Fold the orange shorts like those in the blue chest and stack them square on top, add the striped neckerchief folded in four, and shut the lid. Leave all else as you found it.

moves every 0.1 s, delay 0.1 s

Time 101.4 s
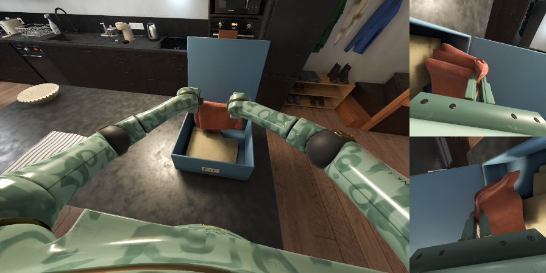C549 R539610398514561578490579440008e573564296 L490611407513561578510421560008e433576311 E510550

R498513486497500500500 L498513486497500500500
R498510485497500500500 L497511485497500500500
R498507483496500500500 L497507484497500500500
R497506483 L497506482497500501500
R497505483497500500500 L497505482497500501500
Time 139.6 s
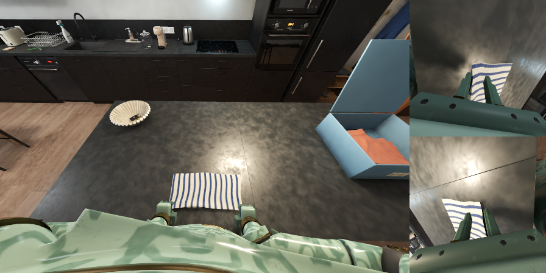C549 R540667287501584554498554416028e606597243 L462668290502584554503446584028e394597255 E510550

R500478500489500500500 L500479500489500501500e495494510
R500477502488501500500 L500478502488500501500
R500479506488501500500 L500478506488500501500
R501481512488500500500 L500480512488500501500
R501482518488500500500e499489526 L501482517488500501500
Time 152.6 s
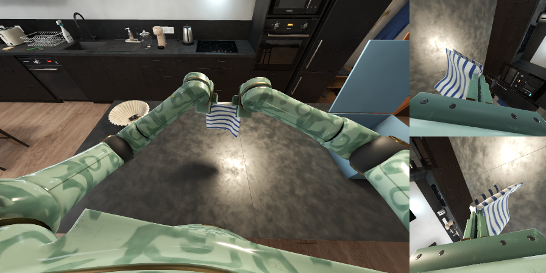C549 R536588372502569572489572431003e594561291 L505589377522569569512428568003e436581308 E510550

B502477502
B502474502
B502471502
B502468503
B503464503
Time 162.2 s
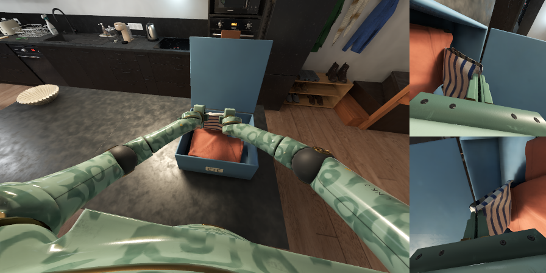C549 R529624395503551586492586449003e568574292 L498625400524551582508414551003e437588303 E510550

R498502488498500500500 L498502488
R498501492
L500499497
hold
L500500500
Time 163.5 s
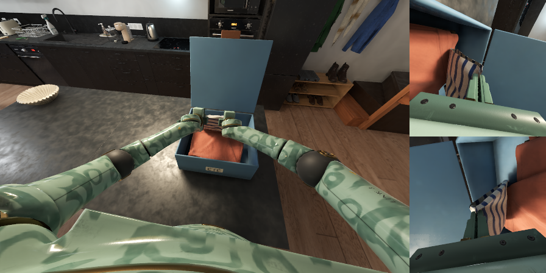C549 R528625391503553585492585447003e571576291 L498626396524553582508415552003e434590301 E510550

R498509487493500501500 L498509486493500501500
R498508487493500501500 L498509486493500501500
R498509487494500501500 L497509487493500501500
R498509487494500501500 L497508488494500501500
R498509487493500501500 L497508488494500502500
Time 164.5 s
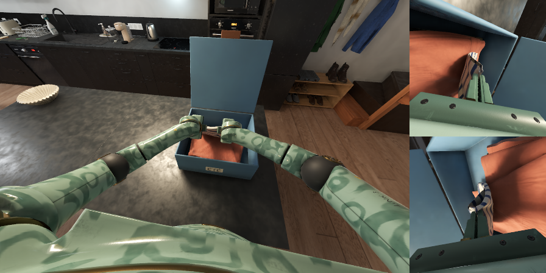C549 R526635378500573569489568428003e575579289 L495636382521573566511432572003e430592298 E510550

R498510489493500501500 L498510489493500501500
R498510489492500501500 L498510489492500501500
R498510489492500501500 L498510489492500502500
R498510489492500501500 L498510489492500502500
R498510489492500502500 L498510489492500501500
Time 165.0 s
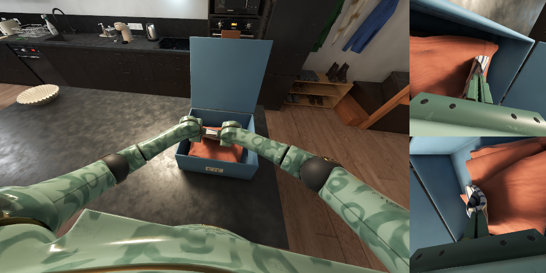C549 R525640373499581559488559420003e574579288 L495641377519580556513441580003e431592298 E510550

R498510489492500502500 L498510489492500501500
R498510489493501501500 L498510489493500502500
R498510488492500501500 L498510489492500502500
R498510488491500501500 L498511489491500501500
R499511489491500501500 L498511489491500501500
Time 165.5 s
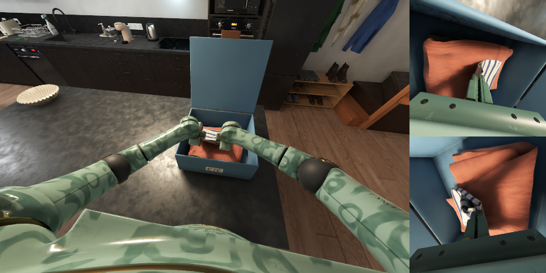C549 R524646367497588547486546412003e573580288 L494647372517588544514454587003e432593298 E510550

R498513489490500502500 L498512489490500502500
R498513488490500502500 L498512488490500502500
R498512488490500501500 L498513488490500502500
R499511489490500501500 L498512489490500502500
R499507493 L498507493
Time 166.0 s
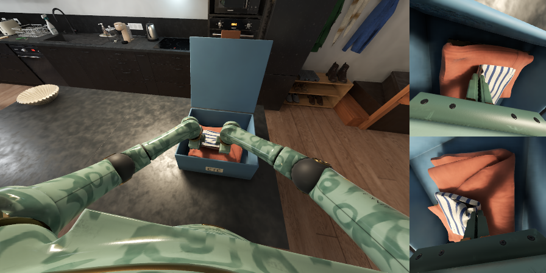C549 R523653361494595529485528405003e568581289 L493654365515595526515472595003e436592299 E510550

R500502497
L500500499499500500500
hold
hold
R500500500500500500532 L500499500501500500531
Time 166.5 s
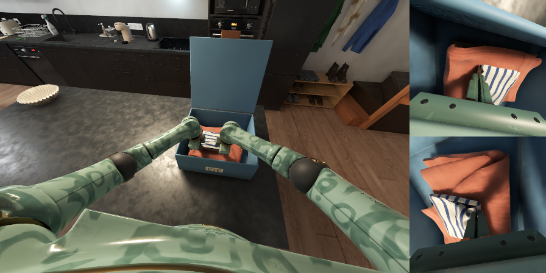C549 R523654360494596528485526405003e567581288 L492655365514596523515474595003e436592299 E510550

hold
hold
hold
R500499499 L500500499
R500499497 L500500497
R500499495 L499499495
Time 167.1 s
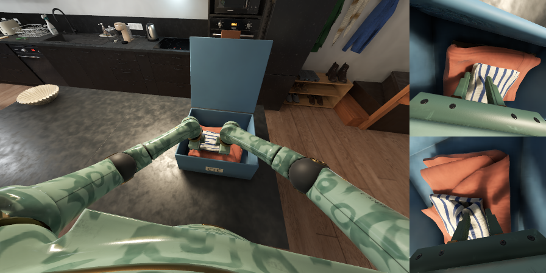C549 R523654360494596528485526405035e567581288 L492655365514596524515474595034e436592299 E510550

R499498493 L499497493
R499496493e508498500 L499495493e493499500
R499495493 L498495493
R499494493 L499495494
R499495493 L499495493
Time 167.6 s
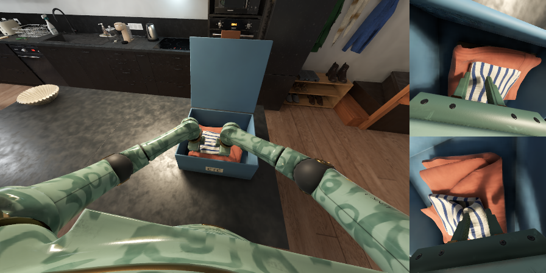C549 R522652357494596528485527405035e571581288 L492653362514596524515473595034e433592298 E510550

R498495493 L499494493
R499495493 L499495493
R499495493 L499496493
L499497495
hold
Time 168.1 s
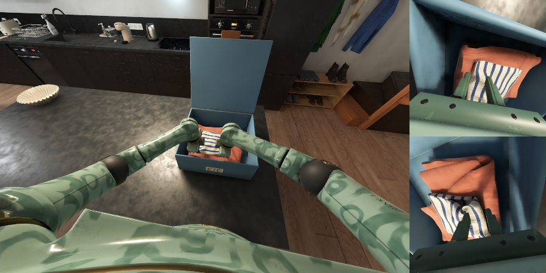C549 R522650353494596528485527405035e574581287 L491651358515596524515473595034e430593297 E510550

hold
hold
R501488500500500500525 L499489501500500500526
R503478500 L497478502
R505473501 L496473502
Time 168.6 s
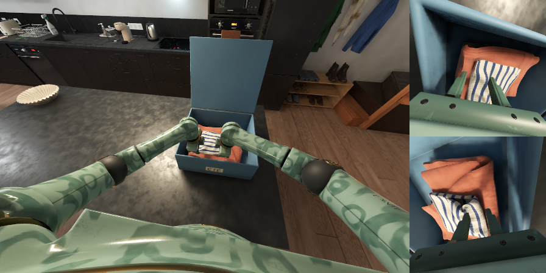C549 R522645353494596528485527405060e576580288 L491646358514596524515473595060e428592297 E510550

R505474501 L496474502
R511474502499501499500 L492474505500499501500
R517474503 L486474507500499502500
R520474503499501498500 L484474508
R520474502 L483474508500500502500
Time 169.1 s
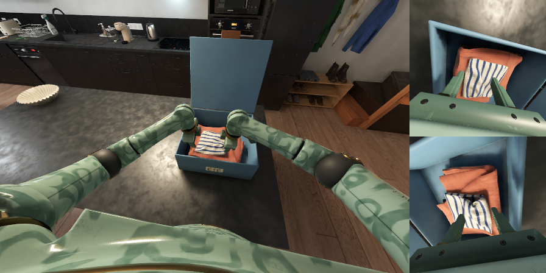C549 R528633354495596527485526405060e582575289 L486634361513596525515473595060e425589300 E510550

R520474502499500497500 L483474508500499503500
R519475502 L484475508500499503500
R511485501500501498500 L491485505
R504495501
R500500500500500500500
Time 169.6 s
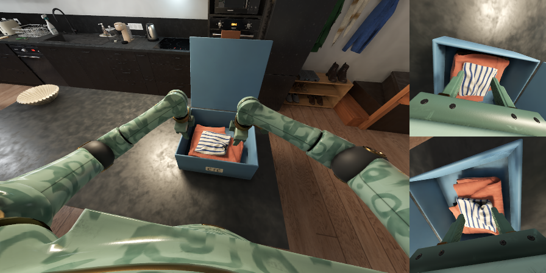C549 R536622355499596527485526405060e588569290 L479623364509596525515474595060e421583304 E510550

hold
hold
R501499499 L500499499
hold
R503499498 B500501502
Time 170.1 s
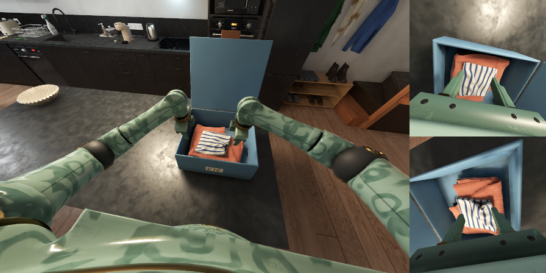C549 R536622355499596527485526405060e589569290 L479623364509596525515474595060e421583304 E510550

R505500497500501500500 B501502504
R507500496 B501503505
R508500496500501500500 B502504506
R511500495500502500500 B502505507
R513500494 B502506509
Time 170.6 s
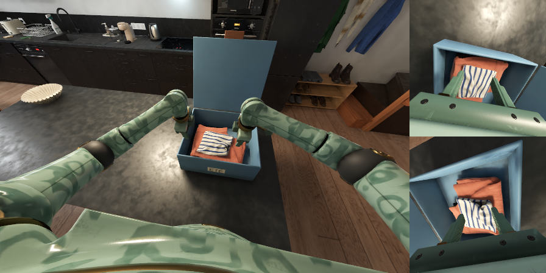C549 R540622354499596527483526405060e592569288 L479623364509596525515474595060e422583304 E510550

R515500493500502500500 B502507510
R516499492500503500500 B503508512
R518499491 B503508513
R520500491499503500500 B503509514
R521500489499503500500 L500500500 B503509515
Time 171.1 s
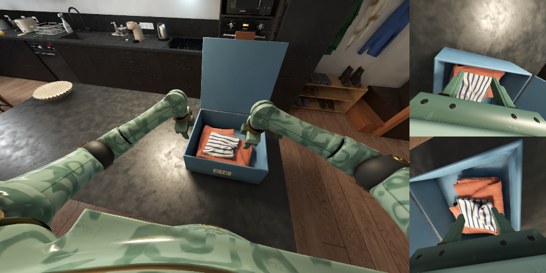C549 R548622350500596527480526406060e599569284 L479623364509596525515474595060e422583304 E510550

R523500488500503500500 B504510517
R524500487500503500500 B504511518
R525500486500504500500 B504512518
R525499485500504499500 B504513519
R527499484500504499500 B504513520
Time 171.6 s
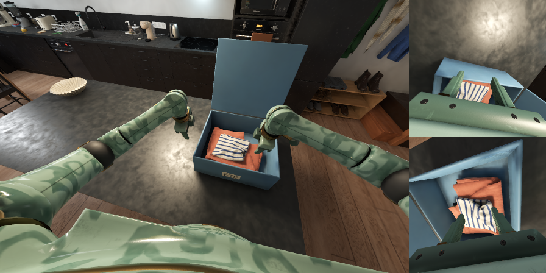C549 R561622344502596527473526407060e610568276 L479623364509596525515474595060e422583304 E510550

R529500483499504500500 B505514521
R530500481499505500500 B505514522
R530500481500505500500 B505514523
R530500480500505500500 B505515524
R530499478500505500500 B505515524
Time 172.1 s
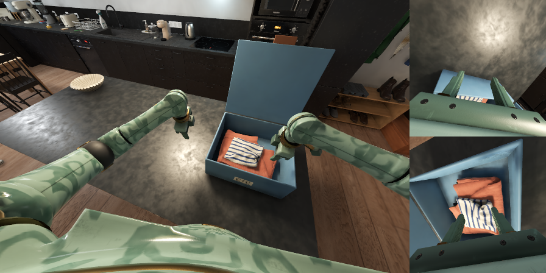C549 R576622334504596526466526410060e621566264 L479623364509596525515474595060e422583304 E510550

R530499477500505500500 B505516524
R530500477500505500500 B505516524
R531500476499505500500 B505516525
R531500475499505500500 B506516526
R531499474500505500500 B506516526
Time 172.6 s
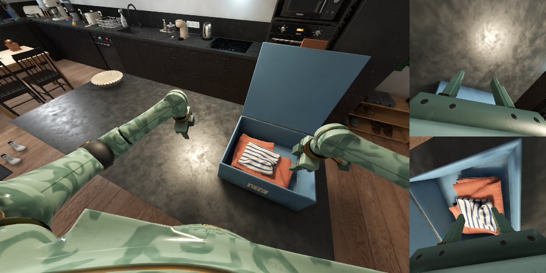C549 R593622323507596526458526413060e631561249 L479623364509596525515474595060e423583304 E510550

R530499473500505500500 B506517526
R529499473500505500500 B505517526
R529500472500505500500 B505516526
R528500472500505500500 B505516525
R528500471499505500500 B506516525
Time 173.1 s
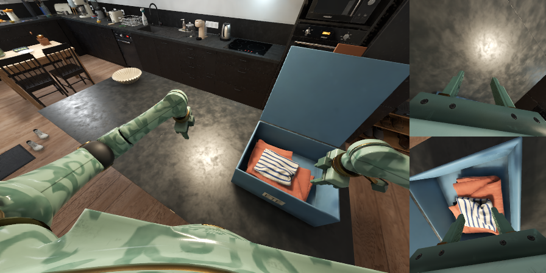C549 R609622309509596525450526418060e638552233 L479623364509596525515474595060e423583304 E510550

R527500471499505500500 B506516525
R526499472500505500500 B505516525
R525499472500505500500 B505516524
R523499471500504500500 B505515523
R523500471500504500500 B505514523
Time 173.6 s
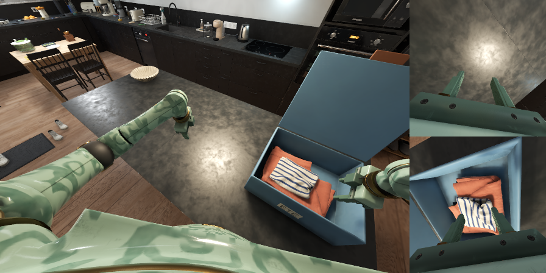C549 R624622292511596524442526423060e639538217 L479623364509596525515474595060e421583304 E510550

R522500473500505500500 B505514523
R521500474499505500500 B505514522
R519499475500504500500 B505513520
R518499474500504500500 B504513520
R517499475500504500500 B504512519
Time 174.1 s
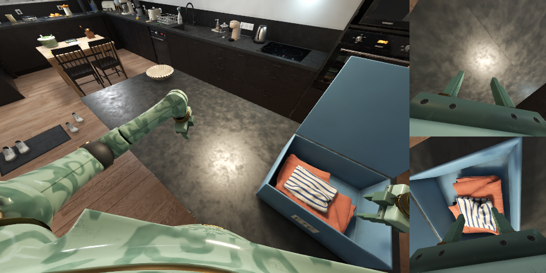C549 R634622279513596523436526428060e637527207 L479623364509596525515474595060e421583303 E510550

R516500476500503500500 B504512518
R515500477500503500500 B504511517
R514500479499503500500e495490488 B503510516
R512499481500503500500 B503509515
R511499482500503500500 B503509514
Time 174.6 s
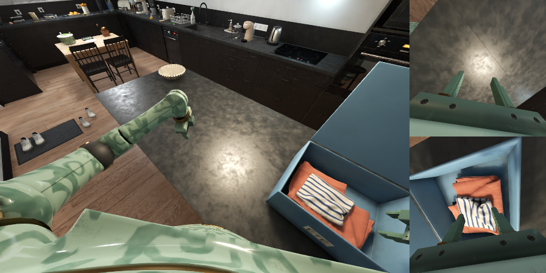C549 R642622268514596522433526431060e635522201 L479623364509596525515474595060e422583304 E510550

R510500483500503500500 B503508512
R508500485 B503507511
R508499487500502500500 B502506510
R507500489 B502505509
R506500490500502500500 B502505507
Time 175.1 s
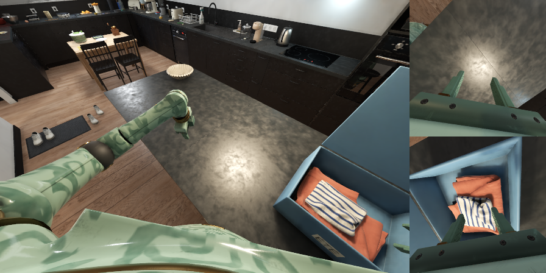C549 R647622260515596522430526434060e632517198 L479623364509596525515474595060e421583303 E510550

R504500492 B501504505
R502499494 B501503504
R501499496
R501500497 B500501501
hold
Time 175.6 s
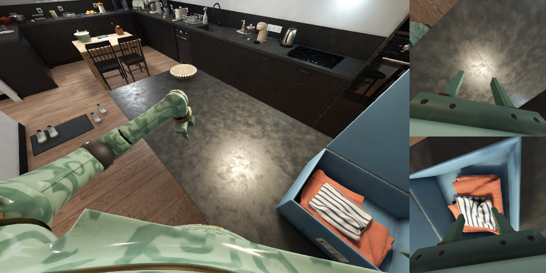C549 R648622258515596522429526435060e631516198 L479623364509596525515474595060e421583304 E510550

hold
hold
hold
R501510507497500502527
R503521513494500504500
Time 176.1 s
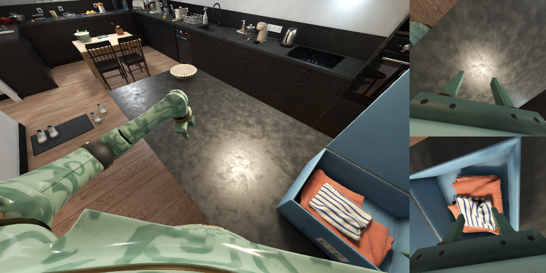C549 R648623258515597521429526435060e631516198 L479623364509596525515474595060e421583304 E510550

R504527517493501506500
R504526517492501506500
R504525517492501505500
R503524516493500505500
R503525516493500505500
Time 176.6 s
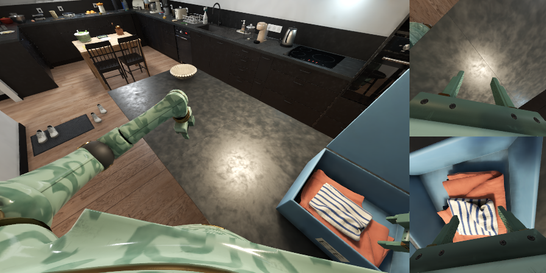C549 R650636266505600508426509433087e637530209 L479623364509596525515474595060e421583304 E510550

R504526515493500504500
R503527510496501502500
R501528504
R500528500500500500500
R500527500
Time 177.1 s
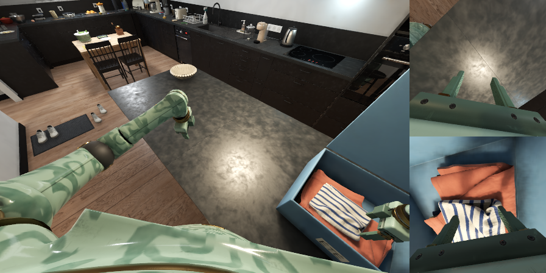C549 R651652272499600500426499433087e638547221 L479623364509596525515474595060e421583304 E510550

R501522501
R501516500
R500512500
R499511499
R500507499
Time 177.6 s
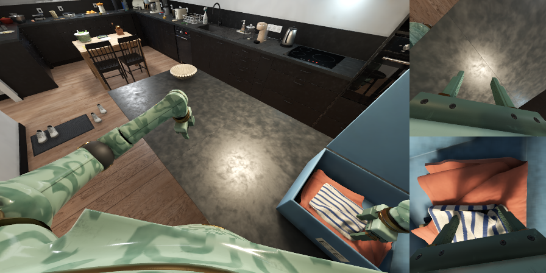C549 R651661272499600500426499433087e637553224 L479623364509596525515474595060e421583304 E510550

hold
R500500500500500500497
R500500500500500500509
hold
hold
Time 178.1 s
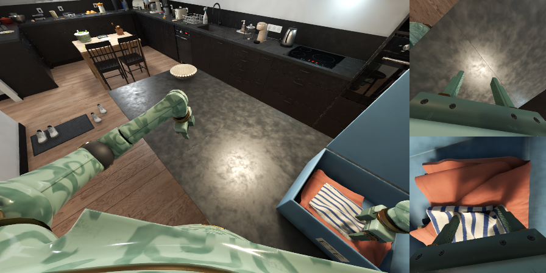C549 R651662272500600500426500433086e637554225 L479623364509596525515474595060e421583304 E510550

hold
R499503499
R499505499
R500504500
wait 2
R502502502500500500524
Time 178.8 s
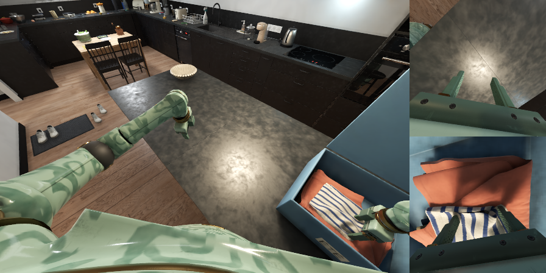C549 R652663272500600500426500433086e637555225 L479623364509596525515474595060e421583304 E510550

R505502504
R505502504
R504501503
R503501503
hold
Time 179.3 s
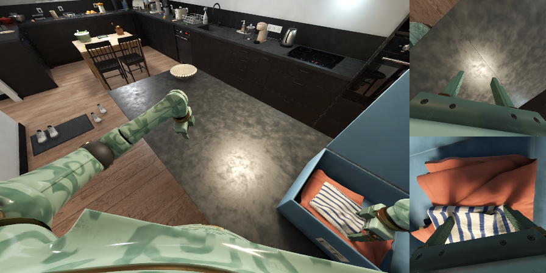C549 R653663274500600500426500433110e637556226 L479623364509596525515474595060e421583304 E510550

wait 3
R501500501 L500498500
R501495501e499495500 L500493500e498490502
R500488501e499489499 L500486500e496481503
R500481500e499484498 L500480500e496474503
R500476499e500480496 L500476499e497473503
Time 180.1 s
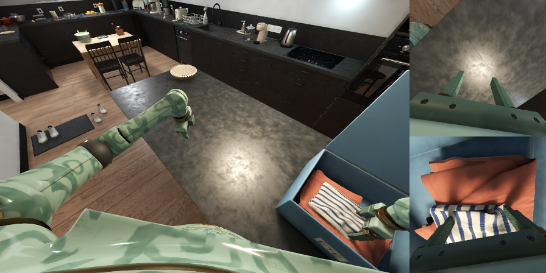C549 R653663274500600500426500433110e636556226 L479623364509596525515474595060e420582304 E510550

R500473499e500478496 L500474499e497472503
R500476500e500480497 L500476500e498474502
R500479500e499481498 L500479500e499476501
R500480500e499481499 L499480500e499477501
R500478500e500480499 L499478500e498476501
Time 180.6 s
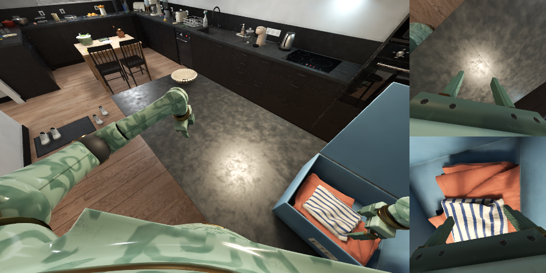C549 R654662274500600500426500433110e636557225 L480621365509596525515474595060e419579306 E510550

R499479499e499481499 L500480500e499477501
R499480499e499481499 L500480499e499477501
R500480500e499482499 L500479499e499477501
R500478500e500481499 L500478500e499476501
R500477500e500479499 L500478500e499476501
